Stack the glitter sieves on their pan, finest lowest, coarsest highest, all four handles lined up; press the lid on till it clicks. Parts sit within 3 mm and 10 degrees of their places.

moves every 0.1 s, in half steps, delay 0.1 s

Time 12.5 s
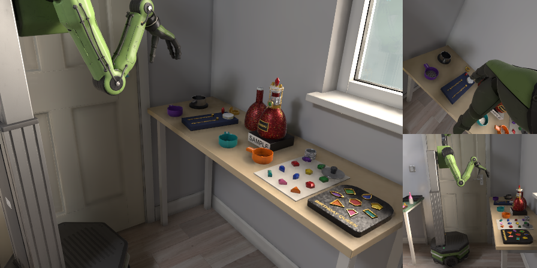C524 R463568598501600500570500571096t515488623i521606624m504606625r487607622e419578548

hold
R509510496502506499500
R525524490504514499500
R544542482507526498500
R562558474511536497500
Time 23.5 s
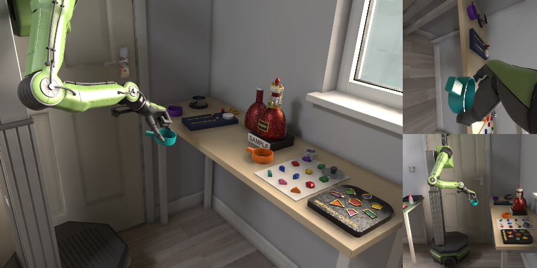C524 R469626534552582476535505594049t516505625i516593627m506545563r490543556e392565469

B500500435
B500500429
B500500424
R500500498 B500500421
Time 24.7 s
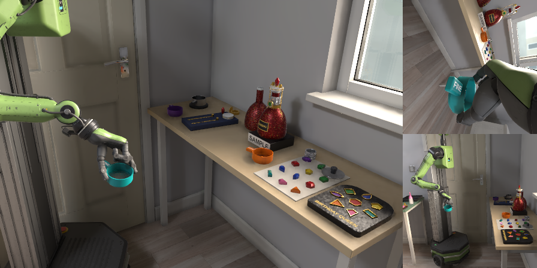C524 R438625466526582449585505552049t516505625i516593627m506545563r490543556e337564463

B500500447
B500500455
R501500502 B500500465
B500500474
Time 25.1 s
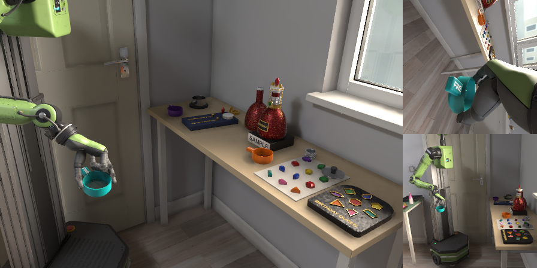C524 R426625455519582446592505540049t516505625i516593627m506545563r490543556e325565466

B500500484
R501500501
B506500499
B517500501
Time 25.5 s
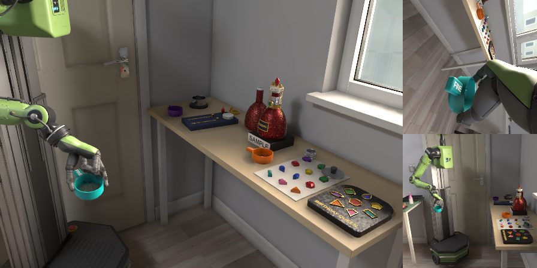C524 R424625453517582446593505537049t516505625i516593627m506545563r490543556e324565467

B529500501
B540500501
B549500501
B557500501
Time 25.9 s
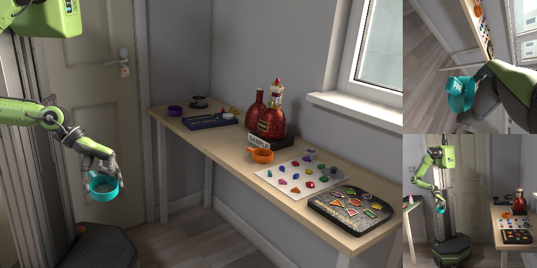C524 R437625451517582446593505537049t516505625i516593627m506545563r490543556e334565465

B562500501
B565500500
B566500500
B564500501
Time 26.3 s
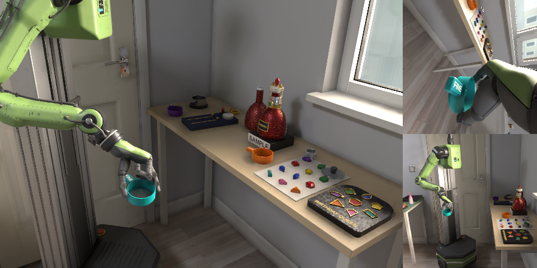C524 R468625446517582446593505537049t516505625i516593627m506545563r490543556e367565460

B560500501
B554500501
B546500500
B537500500
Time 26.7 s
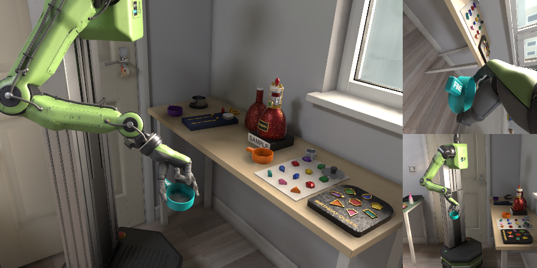C524 R492626442517582446593505537049t516505625i516593627m506545563r490543556e391565455

B526500500
B514500500
Rt502509500i499493501 B504500502
B499500506
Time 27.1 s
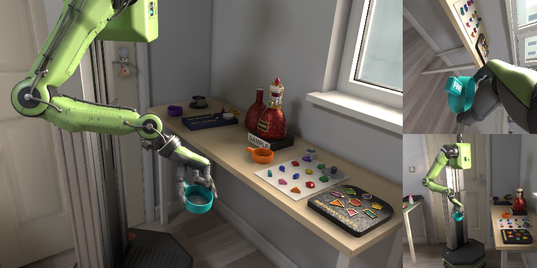C524 R499626441517582446593505537049t516505625i516593627m506545563r490543556e398565454

B499500512
B500500518
Rt499508500i500491501 B500500525
R504500502 B500500531
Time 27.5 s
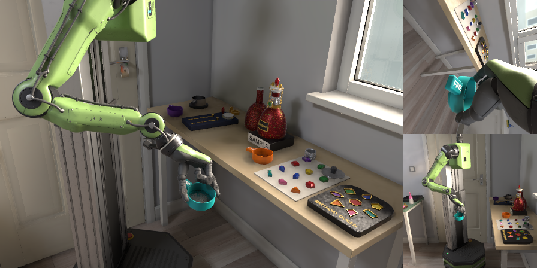C524 R503626444520582447591505542049t517505625i515594626m506545563r490543556e402565453

B500500537
B500500542
B500500547
Rt499509500i501493501 B500500552
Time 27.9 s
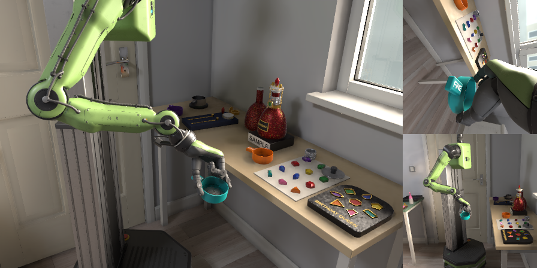C524 R513625454527582450585505553049t516505625i514593627m506545563r490543556e411565450

B500500557
B500500562
B500500566
R501500502 B500500570
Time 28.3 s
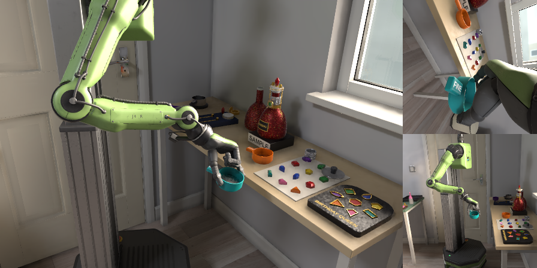C524 R526625470535582455574505567049t515505625i515593627m506545563r490543556e427565448

B500500574
B500500577
B500500579
B500500581
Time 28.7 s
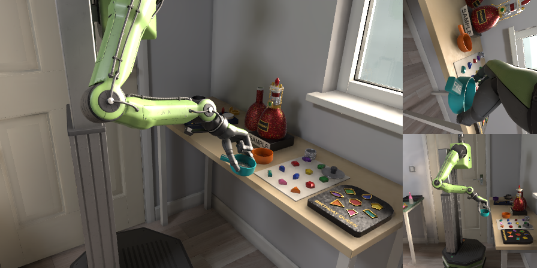C524 R537625494545582464557505582049t515505625i515593627m506545563r490543556e446565450

B500500583
B500500585
B500500586
B500500587
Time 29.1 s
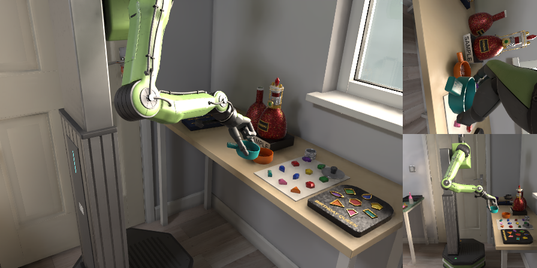C524 R543625522552582477534505594049t515505625i515593627m506545563r490543556e466565456

B500500587
B500500586
B500500585
B500500584
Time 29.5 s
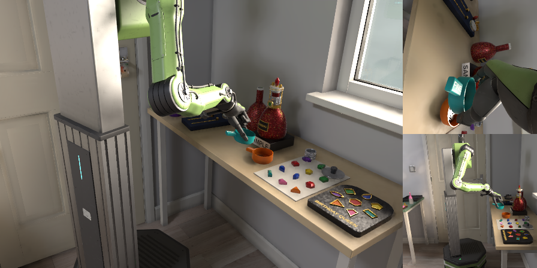C524 R542625551556582491509505599049t515505625i515593627m506545563r490543556e484565468

B500500582
B500500579
B500500577
B500500574
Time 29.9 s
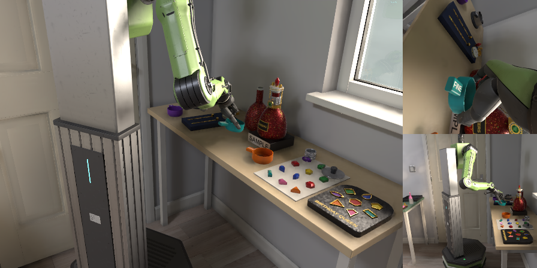C524 R535625574557582503488505599049t515505625i515593627m506545563r490543556e494565479

B500500570
B500500566
B500500562
B500500557
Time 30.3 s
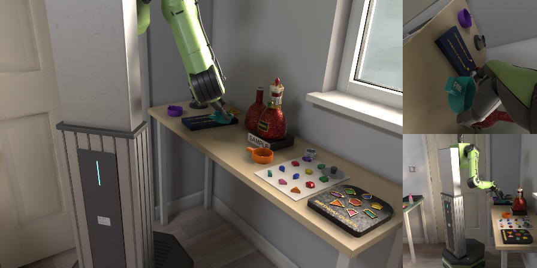C524 R522625597555582516465505594049t515505625i515593627m506545563r490543556e506565497

B500500552
B500500547
B500500542
B500500537
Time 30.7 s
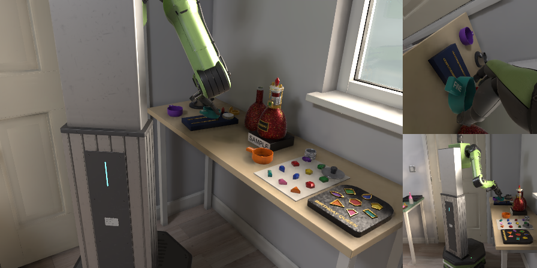C524 R512625610552582524452505588049t515505625i515593627m506545563r490543556e510565508

R502500499 B500500531
B500500524
B500500518
R501500497 B500500512
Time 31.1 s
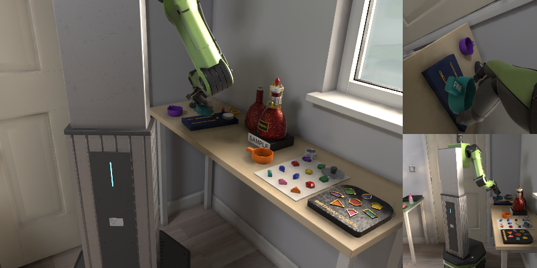C524 R506626616550582528446505584049t515505625i515593627m506545563r490543556e512565514

hold
hold
hold
R499498522505496497500 B500500500
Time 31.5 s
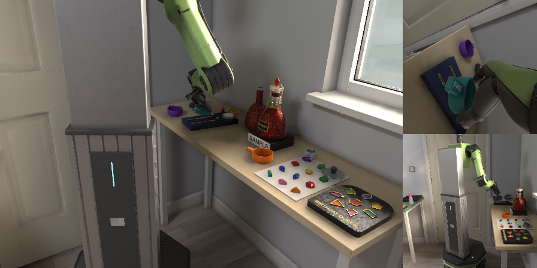C524 R505626616550582528445505583049t515505625i515593627m506545563r490543556e512565515

R496496549509494492500
R493496576513492490500
R492496593514492487500
R492494605514494487500
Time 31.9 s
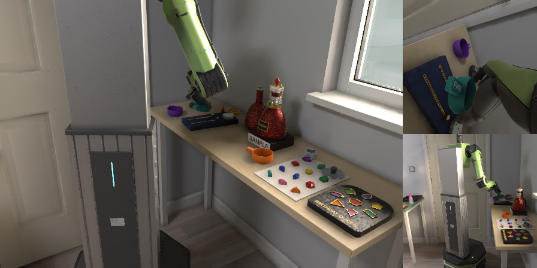C524 R504625631554576537441502580049t515505625i515593627m506545563r490543556e506572524

R491494607511496491500
R491494607510500494500t499509500
R491494607507500496500
R490496610504500495500
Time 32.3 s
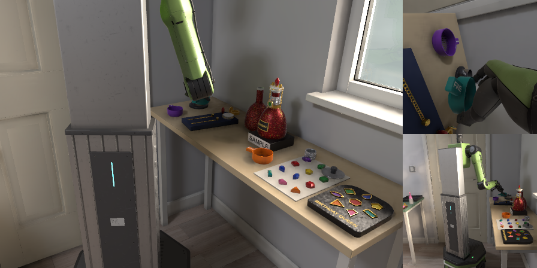C524 R503623655557570543440500580049t515505625i515593627m506545563r490543556e496580544

R490498610502500496500
R489500608503500498500
R489504604503498498500
R490512594503498498500
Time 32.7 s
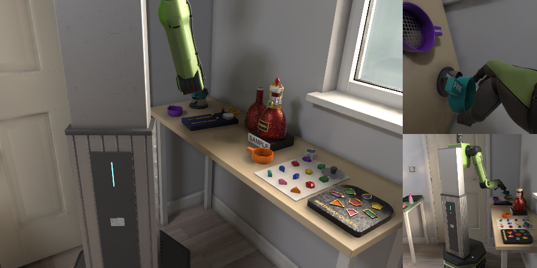C524 R501624678559567545440500580049t514505625i515593627m506545563r490543556e489580566

R489520580502496496500
R491520561
R493518539
R497510518500498500500
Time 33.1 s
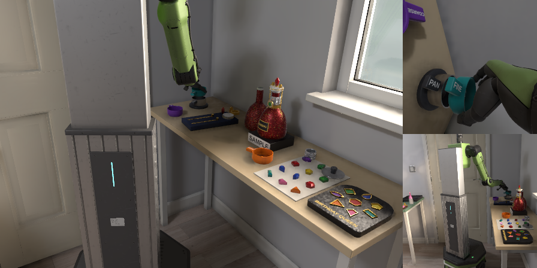C524 R500628692559566547438500579049t514505625i515593627m506545563r490543556e485576581

R498504504
hold
R499500498500500500500
hold
R500508500
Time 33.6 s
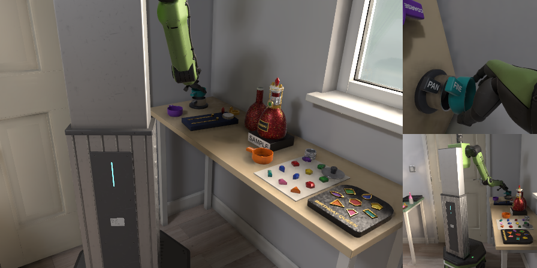C524 R499628693559566547438500578049t514505625i515593627m506545563r490543556e485576582

R502514499499502503500
R500518500
R500518500
R499516498502498499500t501509500
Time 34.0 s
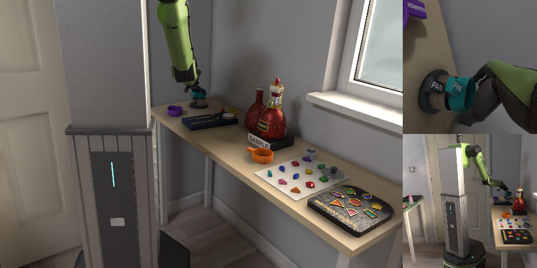C524 R500631693559566546438499579049t514505625i515593627m506545563r490543556e484576584

R499514498504496495500
R500508500
hold
R500500500
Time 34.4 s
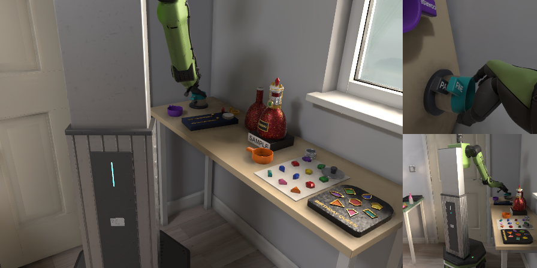C524 R500634693559564549437499578049t515505624i515593627m506545563r490543556e484576584

hold
Rt501507500i500495501
R500502500t500502500i500498500
R500506500t500499500i500501500
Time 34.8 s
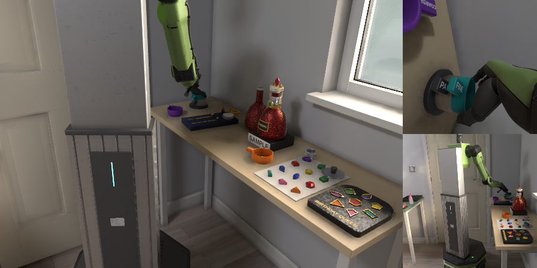C524 R500634693559564549437499578049t515505624i515593627m506545563r490543556e484576584

Rt500498500i500502500
Rt500497500i500503500
Rt500496500i500503500
R500496500t500485498i500507498m500499505r500498504
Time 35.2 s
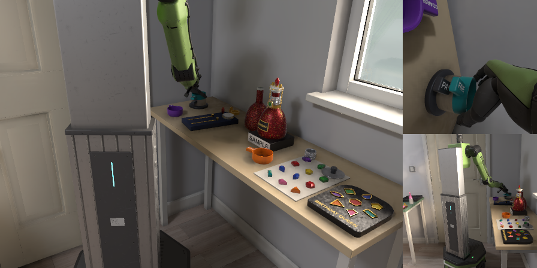C524 R500634693559564549437499578054t515502624i515598626m506545563r490543556e484575584

R500478500i501508498m500499506r500499505
R500458496t501490499i501508498m500500507r500499505
R497444472501500502500i500504499m500500506r500499505
R496442442m500500505r500499505
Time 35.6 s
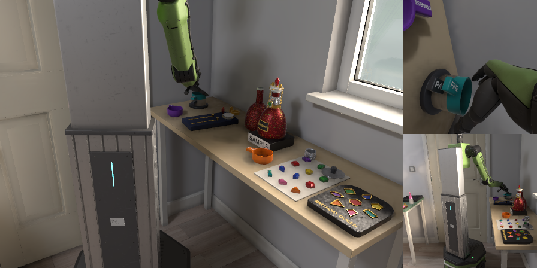C524 R499628692559564548437499578072t515488623i516606624m506544569r490542561e485577579

R493462409m500499504r500499504
R493484388501498502500
R492502380499496503500m500500501
R492508380498496501500
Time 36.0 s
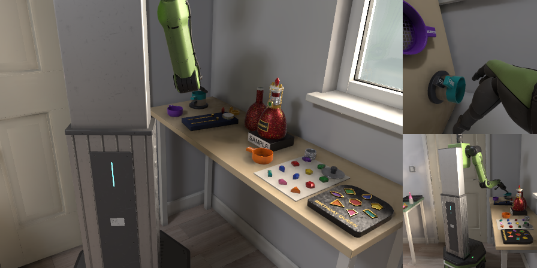C524 R498622672558565549437498577071t515488623i515606624m506543574r490541566e489582555

R493510381496494500500
R493512388497494502500
R494512404497496502500
R495510420497496502500
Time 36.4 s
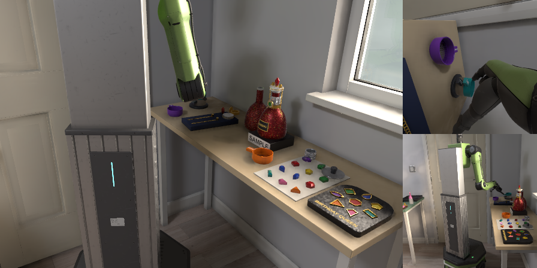C524 R496624650556567550434499575072t515488623i515606624m506544574r490541566e492580537

R496508442496498500500
R497506460496498500500
R498502480
hold
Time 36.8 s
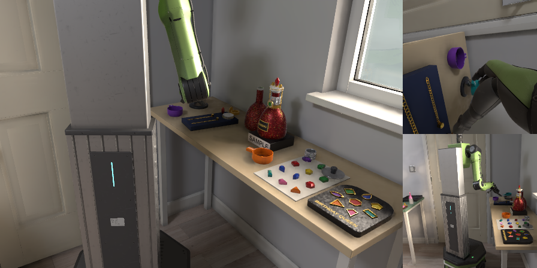C524 R495626635554569549432500573072t515488623i515606624m506544574r490541566e495576524

hold
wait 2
B500500498
B500500490
B500500478
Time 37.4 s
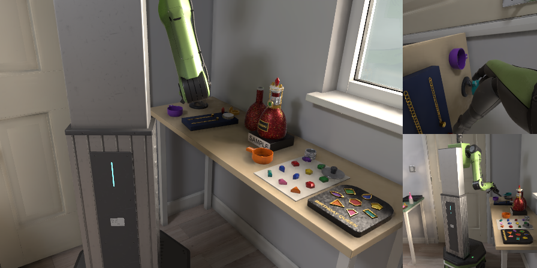C524 R495626635554569549432500574072t515488623i515606624m506544574r490541566e495576523

R501500497 B500500466
B500500456
B500500447
B500500439
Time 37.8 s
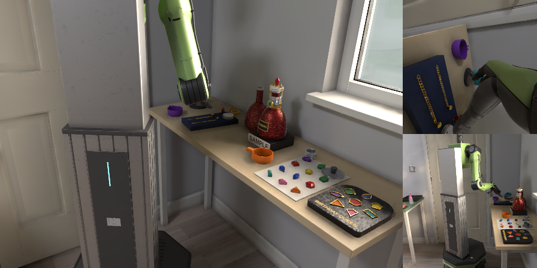C524 R506626627559569543441501581072t515488623i515606624m506544574r490541566e493576515

R500500500 B500500433
R502500499 B500500427
B500500423
B500500421
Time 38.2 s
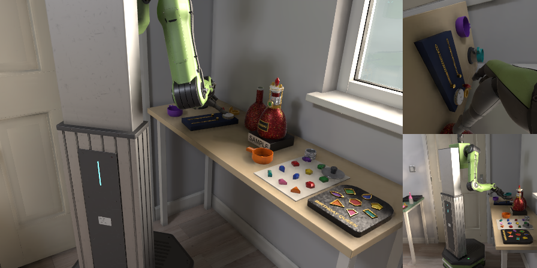C524 R524626609566569530459501591072t515488623i515606624m506544574r490541566e489576502

B500500420
B500500421
B500500424
B500500428
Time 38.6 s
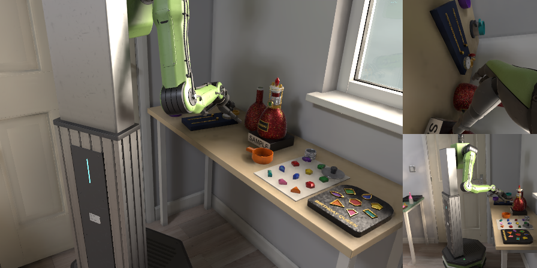C524 R540626585571569513481500598072t515488623i515606624m506544574r490541566e480576489

B500500434
B500500441
B500500450
R501500503 B500500460
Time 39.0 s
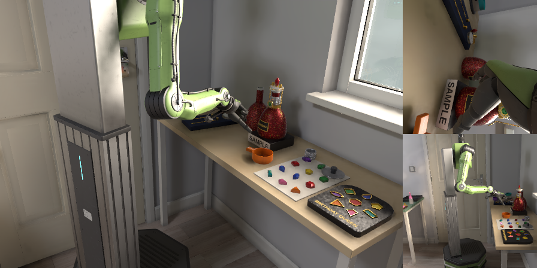C524 R548626563573569500500500600072t515488623i515606624m506544574r490541566e472576481

B500500471
B500500482
R500500502 B500500492
R499500504
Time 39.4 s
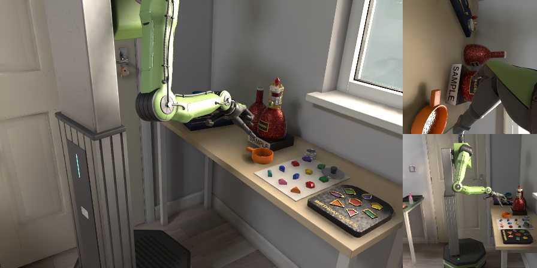C524 R550626553572569494508500600072t515488623i515606624m506544574r490541566e468576478

hold
hold
hold
R501506484501504506500t500503501i500494502
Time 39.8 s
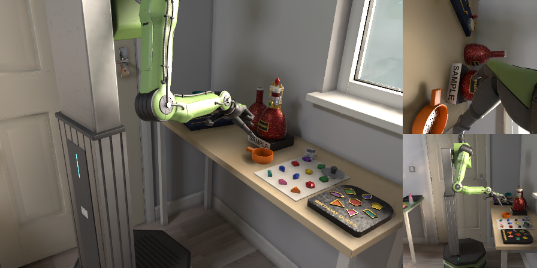C524 R550626554572569494508500600072t515488623i515606624m506544574r490541566e468576479

R503514466501510513500t500504501
R511518457502516517500t500504501
R518520457504520517500i500495501
R518516465503518515500t500506502i500492502m500500498r500500498
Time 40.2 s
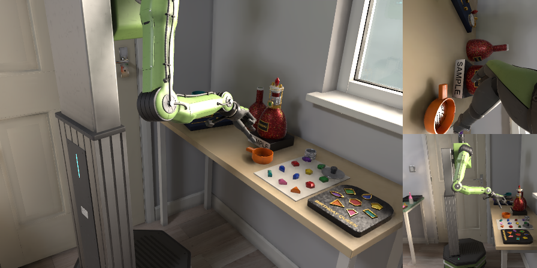C524 R551629547565575489517500599065t516492624i515600626m506544574r490541566e473574473

R513512476502514511500t500503501i500501500m501500500r500499500
R508506490t499500500m500500501r500500501
R503502497m500500501
Rr500500501
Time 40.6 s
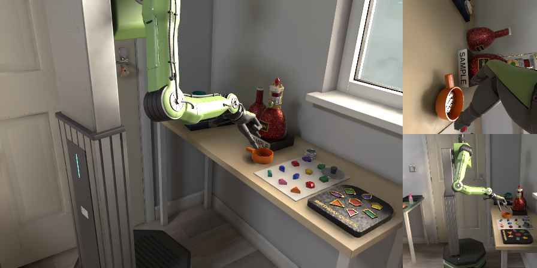C524 R553631542559579485525500597061t515495625i515598626m506544574r490540566e476573472

hold
R502502500
R511514496500502500500
R522526494500504502500
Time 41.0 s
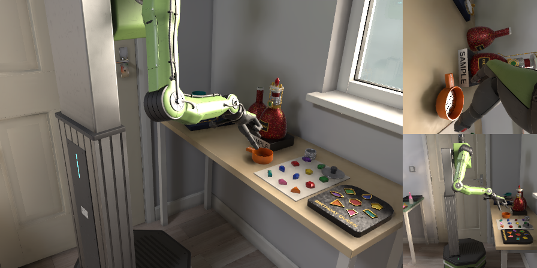C524 R554633542559579485525500597063t515493625i515599626m506544574r490540566e476573472

R526540495500504500500
R521546496500504500500
R511544496
R504532499
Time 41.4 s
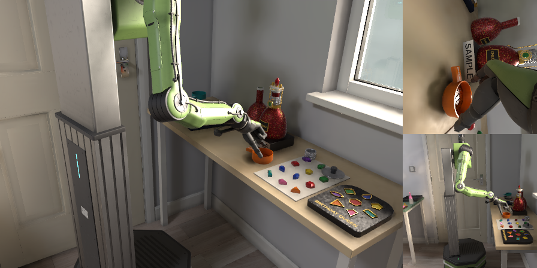C524 R559642541558580483528500596063t515493625i515599626m506544574r490540566e478575477

R500518500
hold
R500500500
hold
Rt501503500i500499500
Rt501504500i500498500
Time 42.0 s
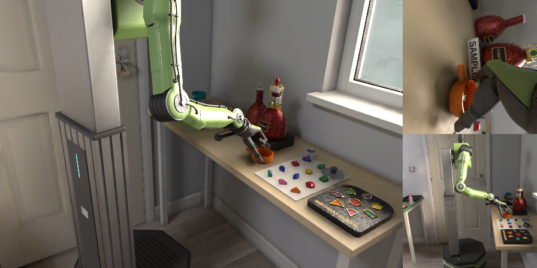C524 R559644541558580483528500596063t515494625i515599626m506544574r490540566e478576478

Rt500504500
Rt500503500i500502499
Rt499500500i500506498
Rt500504501i500503500m500500499r500500499
Rt500509501i500498500m500500497r500500497
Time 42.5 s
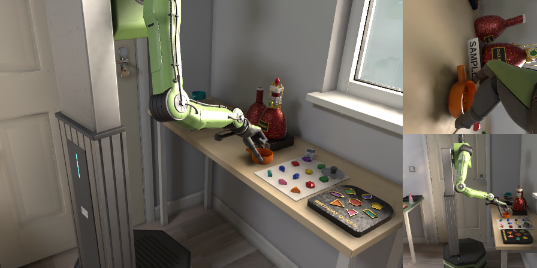C524 R559644541558580483528500596057t515497625i515595627m506544574r490540566e478576478

Rt500512501i500494501
Ri500493501m500500497r500500497
Rt500508500i500493501m500500497r500500497
Ri500492501m500500497r500500497
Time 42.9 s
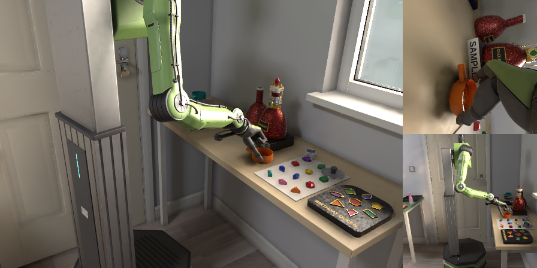C524 R559644541558580483528500596050t515504625i515594627m506544571r490540563e478576478

Rm500500497r500500497
Rt500508500m500500497r500500497
Rt500509500m500500497
R500496500m500500497r500501497
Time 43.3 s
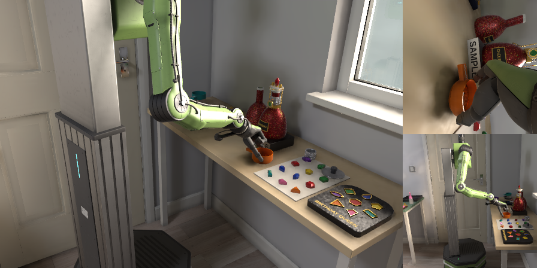C524 R559644541558580483528500596050t515503625i515592627m506544567r490540559e478576478

R498478500
R495458493t501509500i500493500m500501498
R482446468501492496500m500501498r500501499
R468444442501484494500
